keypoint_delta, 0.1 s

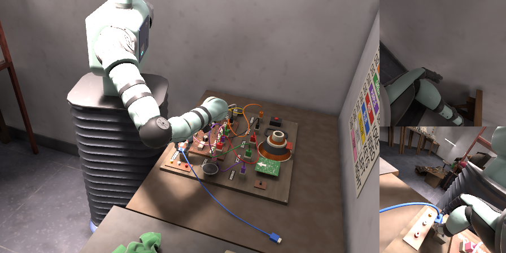R 1 732 919, -8 97 -23, -94 0 34, 9, tips 12 25 104, 13 54 106, 5 38 53. L -162 904 1487, 94 -34 -6, -31 -74 -59, 81, tips 13 10 103, 18 -89 104, 3 -90 105. Base. Camera 1613, 2 56 82, 100 -4 0

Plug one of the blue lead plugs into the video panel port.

R500500500492500503509500497t501508498i501492498m500500502 L500500500500500500500500500t500500500i500500500m500500500 B500500500
